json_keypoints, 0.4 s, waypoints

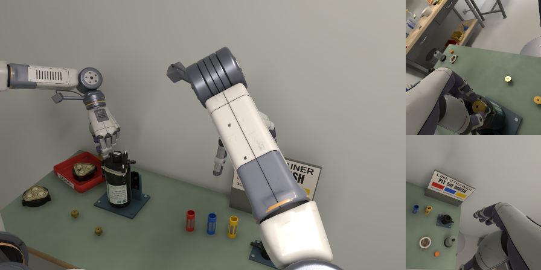R 513 -216 473, 0 0 -100, 100 0 0, 96, tips 15 -12 123, 21 106 124, 4 106 125, -13 107 122, -28 104 102. L 544 301 214, -1 1 -100, 22 98 0, 13, tips 16 -27 124, 16 -66 125, 7 -44 65, -10 -42 58, -22 -41 52. Camera 13 -544 875, 66 55 -52, 67 -74 6
{"right": {"points": [513.5, -215.5, 593.0, 455.5, -215.7, 473.0, 571.5, -215.6, 473.0], "thumb": [14.9, -12.0, 123.1], "index": [21.1, 105.6, 124.2], "middle": [3.9, 106.3, 125.3], "ring": [-12.5, 106.7, 121.6], "little": [-28.1, 104.4, 102.2]}, "left": {"points": [544.7, 300.7, 334.1, 547.6, 317.7, 214.2, 540.2, 285.1, 214.1], "thumb": [15.6, -26.6, 124.1], "index": [15.7, -65.9, 125.3], "middle": [6.5, -44.1, 64.7], "ring": [-9.8, -42.1, 57.6], "little": [-21.9, -40.9, 52.3]}}

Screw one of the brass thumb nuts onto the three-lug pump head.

{"right": {"points": [513.5, -215.6, 593.5, 455.5, -215.7, 473.5, 571.5, -215.7, 473.5]}, "left": {"points": [543.9, 302.0, 335.6, 534.0, 315.9, 215.6, 553.5, 288.1, 215.6], "thumb": [15.6, -26.4, 123.8], "index": [14.7, -66.9, 125.3], "middle": [6.6, -43.7, 73.8], "ring": [-9.7, -40.4, 65.0], "little": [-21.6, -39.6, 57.6]}}
